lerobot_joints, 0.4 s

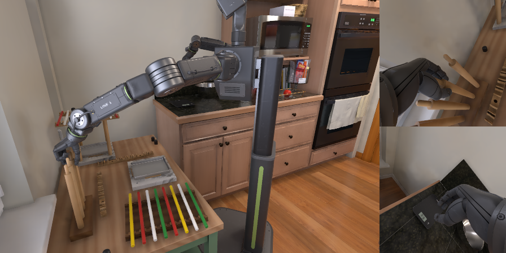R joints 134 80 -118 110 71 -81 57, 493 -429 472, 0 0 -100, 88 -48 0, 18, tips 13 24 104, 20 55 105, 5 55 105, -9 34 55, -18 33 50. L joints 95 75 -124 67 96 -27 10, 527 597 234, 0 0 -100, -96 -28 0, 16, tips 13 -21 105, 20 -50 105, 5 -48 106, -8 -33 56, -18 -33 50. Torso joints 840. Base. Camera -127 1069 614, 35 -87 -35, -93 -37 -2
{"right_j1.pos": 133.9, "right_j2.pos": 79.9, "right_j3.pos": -118.4, "right_j4.pos": 109.7, "right_j5.pos": 71.0, "right_j6.pos": -80.9, "right_j7.pos": 56.9, "right_grip.pos": 22, "right_thumb_x.pos": 13.0, "right_thumb_y.pos": 24.0, "right_thumb_z.pos": 104.1, "right_index_x.pos": 19.9, "right_index_y.pos": 54.7, "right_index_z.pos": 105.1, "right_middle_x.pos": 5.3, "right_middle_y.pos": 54.6, "right_middle_z.pos": 104.9, "right_ring_x.pos": -8.6, "right_ring_y.pos": 34.1, "right_ring_z.pos": 55.3, "right_little_x.pos": -18.2, "right_little_y.pos": 33.0, "right_little_z.pos": 49.8, "left_j1.pos": 95.0, "left_j2.pos": 75.1, "left_j3.pos": -123.9, "left_j4.pos": 67.2, "left_j5.pos": 96.5, "left_j6.pos": -26.9, "left_j7.pos": 10.1, "left_grip.pos": 20, "left_thumb_x.pos": 12.8, "left_thumb_y.pos": -20.8, "left_thumb_z.pos": 104.7, "left_index_x.pos": 20.0, "left_index_y.pos": -50.0, "left_index_z.pos": 105.2, "left_middle_x.pos": 5.2, "left_middle_y.pos": -48.5, "left_middle_z.pos": 105.9, "left_ring_x.pos": -8.4, "left_ring_y.pos": -33.3, "left_ring_z.pos": 55.6, "left_little_x.pos": -18.2, "left_little_y.pos": -32.6, "left_little_z.pos": 50.2, "t1.pos": 840.1, "forward.pos": 0.0, "left.pos": 0.0, "turn_left.pos": 0.0}

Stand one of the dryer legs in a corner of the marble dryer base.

{"right_j1.pos": 133.9, "right_j2.pos": 80.1, "right_j3.pos": -118.4, "right_j4.pos": 109.8, "right_j5.pos": 70.9, "right_j6.pos": -81.0, "right_j7.pos": 56.9, "right_grip.pos": 23, "right_thumb_x.pos": 12.9, "right_thumb_y.pos": 24.2, "right_thumb_z.pos": 104.1, "right_index_x.pos": 19.4, "right_index_y.pos": 55.4, "right_index_z.pos": 105.6, "right_middle_x.pos": 5.3, "right_middle_y.pos": 54.6, "right_middle_z.pos": 104.9, "right_ring_x.pos": -8.7, "right_ring_y.pos": 34.2, "right_ring_z.pos": 55.0, "right_little_x.pos": -18.1, "right_little_y.pos": 33.0, "right_little_z.pos": 49.5, "left_j1.pos": 101.8, "left_j2.pos": 79.1, "left_j3.pos": -120.4, "left_j4.pos": 71.3, "left_j5.pos": 93.5, "left_j6.pos": -35.8, "left_j7.pos": 7.4, "left_grip.pos": 0, "left_thumb_x.pos": 13.7, "left_thumb_y.pos": -35.7, "left_thumb_z.pos": 101.6, "left_index_x.pos": 19.1, "left_index_y.pos": -41.3, "left_index_z.pos": 103.8, "left_middle_x.pos": 5.2, "left_middle_y.pos": -45.2, "left_middle_z.pos": 103.2, "left_ring_x.pos": -8.4, "left_ring_y.pos": -33.8, "left_ring_z.pos": 53.1, "left_little_x.pos": -17.0, "left_little_y.pos": -32.6, "left_little_z.pos": 47.7, "t1.pos": 840.1, "forward.pos": -0.1, "left.pos": 0.0, "turn_left.pos": 0.0}
